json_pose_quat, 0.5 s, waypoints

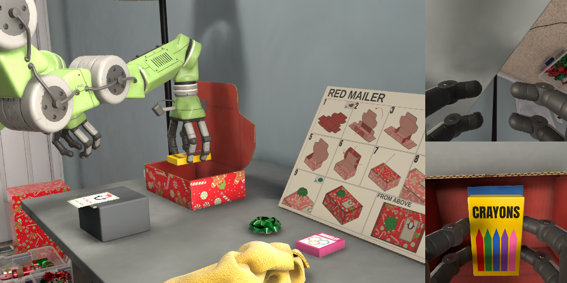R 632 -163 862, 0 0 -100, 39 92 0, 48, tips 18 -32 146, 18 33 146, -18 32 146, -18 -32 146. L 541 124 860, 36 2 -93, -5 100 0, 27, tips 18 21 130, 18 -22 130, -18 -21 131, -18 21 131. Base. Camera -498 -1027 1169, 80 56 -19, 57 -82 -5
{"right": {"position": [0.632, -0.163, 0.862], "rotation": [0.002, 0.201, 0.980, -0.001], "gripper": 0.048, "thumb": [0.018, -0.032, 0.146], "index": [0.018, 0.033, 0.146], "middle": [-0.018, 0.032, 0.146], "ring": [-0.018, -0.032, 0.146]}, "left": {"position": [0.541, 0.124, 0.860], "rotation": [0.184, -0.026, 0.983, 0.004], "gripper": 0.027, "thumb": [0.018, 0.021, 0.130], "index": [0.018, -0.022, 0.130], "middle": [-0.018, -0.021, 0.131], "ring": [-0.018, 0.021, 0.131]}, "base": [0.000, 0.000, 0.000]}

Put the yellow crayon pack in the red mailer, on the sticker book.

{"right": {"position": [0.641, -0.168, 0.812], "gripper": 0.033, "thumb": [0.018, -0.015, 0.142], "index": [0.018, 0.009, 0.140], "middle": [-0.018, 0.009, 0.140], "ring": [-0.018, -0.009, 0.140]}, "left": {"position": [0.541, 0.124, 0.859], "rotation": [0.184, -0.026, 0.983, 0.005], "middle": [-0.018, -0.021, 0.130], "ring": [-0.018, 0.021, 0.130]}}
